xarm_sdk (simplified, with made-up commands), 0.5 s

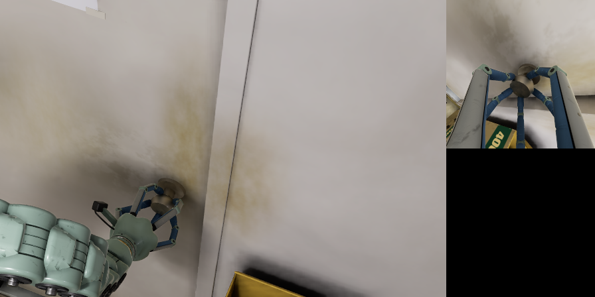R 434 -475 1069, 74 -43 -52, -43 -89 13, 46, tips 0 -30 191, 31 -10 191, 18 25 191, -16 21 191, -23 -7 189. Camera -385 -413 2437, 57 -12 -81, -11 -99 8
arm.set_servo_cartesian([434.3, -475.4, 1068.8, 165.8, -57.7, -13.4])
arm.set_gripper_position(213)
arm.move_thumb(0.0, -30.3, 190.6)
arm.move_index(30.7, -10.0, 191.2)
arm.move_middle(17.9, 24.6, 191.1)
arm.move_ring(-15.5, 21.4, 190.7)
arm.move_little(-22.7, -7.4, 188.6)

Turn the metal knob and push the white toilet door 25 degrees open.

arm.set_servo_cartesian([434.5, -474.7, 1069.8, 134.0, -48.0, 12.0])
arm.set_gripper_position(143)
arm.move_thumb(0.0, 15.2, 169.3)
arm.move_index(-28.0, 9.6, 157.6)
arm.move_middle(-17.1, -25.4, 158.1)
arm.move_ring(17.4, -22.6, 159.7)
arm.move_little(25.0, 7.5, 162.9)
